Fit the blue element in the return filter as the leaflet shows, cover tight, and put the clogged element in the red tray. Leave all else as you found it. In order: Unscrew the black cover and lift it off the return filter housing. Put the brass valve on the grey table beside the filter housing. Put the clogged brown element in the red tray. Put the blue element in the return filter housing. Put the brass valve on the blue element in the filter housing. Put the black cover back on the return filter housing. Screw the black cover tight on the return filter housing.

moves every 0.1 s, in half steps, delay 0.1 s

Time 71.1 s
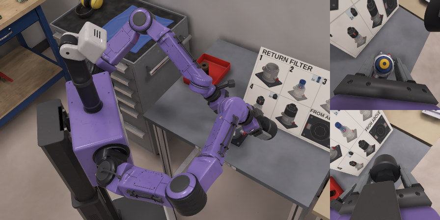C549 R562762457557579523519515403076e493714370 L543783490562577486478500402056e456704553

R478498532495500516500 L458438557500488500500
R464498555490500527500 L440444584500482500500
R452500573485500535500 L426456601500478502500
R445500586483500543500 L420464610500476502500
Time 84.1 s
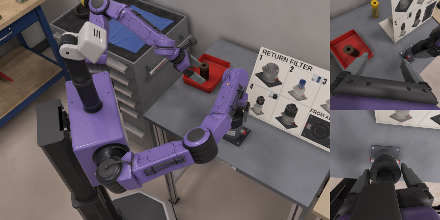C549 R540786491500600500592500461089e504724415 L510763534561579507511500401094e413700581

R498500500500492500500
R498500500500454500500
R500500500500410500500
R500500500500374500500
R500500500500356500500
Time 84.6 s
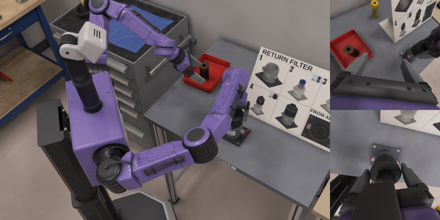C549 R540786491500600500598500478089e504723415 L510763534561579507511500401094e413700581

R500500500500350500500
R500500498500348500500
R500500498500346500500
R500500500500346500500
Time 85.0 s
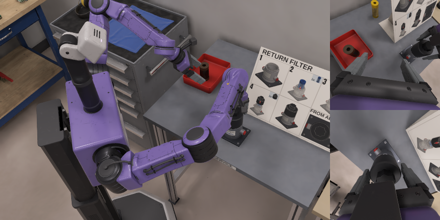C549 R540786491500600500586500552089e504723415 L510763534561579507511500401094e413700581

R500500500500346500500
R500500500500346500500
R500500500500346500500
R500500500500346500500
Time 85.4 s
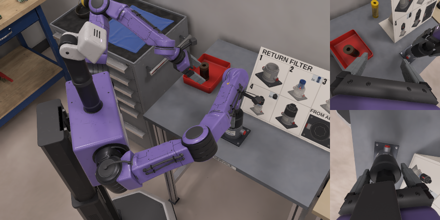C549 R540786491500600500521500598089e504722416 L510763534561579507511500401094e413700581

R500500500500346500500
R500500500500346500500
R500498500500346500500
R500498500502346500500
